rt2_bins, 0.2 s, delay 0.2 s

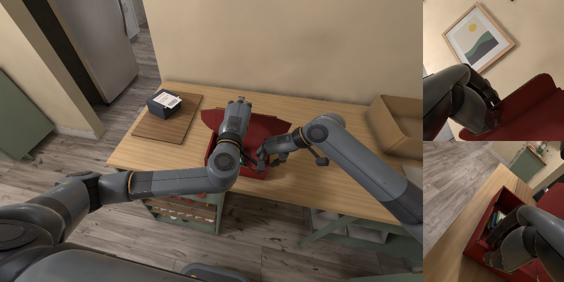R 505 -111 875, 0 0 -100, 6 100 0, 11, tips 17 34 124, 25 61 125, 6 62 124, -14 43 56. L 564 8 1039, 86 -3 -52, -52 3 -86, 5, tips 17 -35 122, 24 -56 124, 6 -56 124, -14 -43 56. Base. Head 12 50. Camera 127 16 1408, 63 13 -77, 21 -98 0

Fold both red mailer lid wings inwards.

0 128 112 140 131 138 107 188 128 128 128 128 126 128 128 127 129 128 128 130 123 144 129 121 152 117 189 128 128 128 128 127 128 128 128 128 128 128 130 128 128 128 128 128
